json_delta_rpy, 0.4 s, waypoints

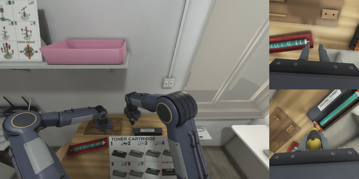R 494 13 218, 1 0 -100, -59 -81 0, 32. L 464 213 128, 0 0 -100, 1 -100 0, 26. Base. Camera 61 1 821, 81 0 -59, 0 -100 0

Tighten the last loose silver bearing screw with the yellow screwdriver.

{"right": {"position": {"x": -1.0, "y": 0.2, "z": 0.6}, "rotation": {"roll": 0.4, "pitch": 0.2, "yaw": 53.0}, "grip": 0.00}, "left": {"position": {"x": -0.2, "y": -0.4, "z": 0.5}, "rotation": {"roll": 0.3, "pitch": -0.1, "yaw": 0.2}}, "base": {"forward": 0.3, "left": 0.2, "turn_left": 0.0}}
